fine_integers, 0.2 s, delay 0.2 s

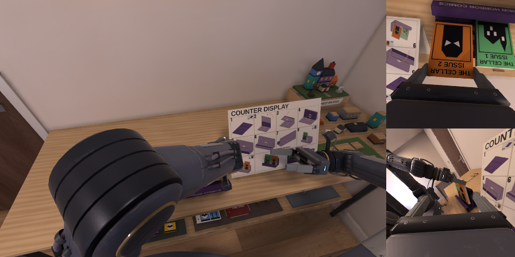R 426 -271 992, 0 100 0, 88 1 -48, 110. L 460 -33 948, 60 16 -79, -24 97 1, 105. Base. Camera 54 2 1481, 72 4 -70, 6 -100 0
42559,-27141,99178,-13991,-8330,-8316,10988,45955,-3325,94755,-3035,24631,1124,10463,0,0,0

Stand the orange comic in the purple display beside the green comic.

42558,-27139,99183,-14005,-8328,-8303,10988,45957,-3253,91923,-3034,24632,1109,9480,-15,-17,-3
